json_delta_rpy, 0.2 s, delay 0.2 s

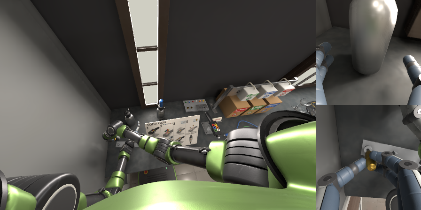R 391 289 120, 4 4 -100, 13 -99 -4, 5, tips 0 -11 143, 12 10 145, -12 13 146. L 519 166 66, 96 16 -23, 16 -99 0, 121, tips 0 70 145, 12 -69 147, -12 -68 147. Base. Camera 103 -9 974, 54 -10 -84, -17 -99 0

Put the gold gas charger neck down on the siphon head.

{"right": {"position": {"x": 28.3, "y": -17.3, "z": 34.7}, "rotation": {"roll": 3.0, "pitch": -5.0, "yaw": 4.6}, "grip": 0.00}, "left": {"position": {"x": -9.8, "y": 8.8, "z": 2.7}, "rotation": {"roll": 0.1, "pitch": 0.1, "yaw": -8.0}, "grip": 0.95, "middle": {"middle_x": 0.0, "middle_y": -1.0, "middle_z": -0.6}}}
